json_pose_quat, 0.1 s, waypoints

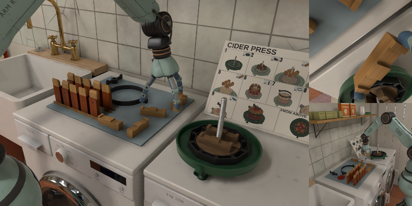R 542 -190 115, 4 -20 -98, 38 -90 20, 133, tips 0 -99 138, 55 30 149, -54 30 149. Base. Camera -176 -583 523, 75 48 -46, 54 -84 1
{"arm": {"position": [0.542, -0.190, 0.115], "rotation": [0.104, 0.975, 0.197, 0.001], "gripper": 0.133, "thumb": [0.000, -0.099, 0.138], "index": [0.055, 0.030, 0.149], "middle": [-0.054, 0.030, 0.149]}, "base": [0.000, 0.000, 0.000]}

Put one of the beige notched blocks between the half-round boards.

{"arm": {"position": [0.510, -0.243, 0.125], "rotation": [0.121, 0.987, 0.106, -0.003], "gripper": 0.118, "index": [0.048, 0.028, 0.150], "middle": [-0.047, 0.028, 0.150]}}
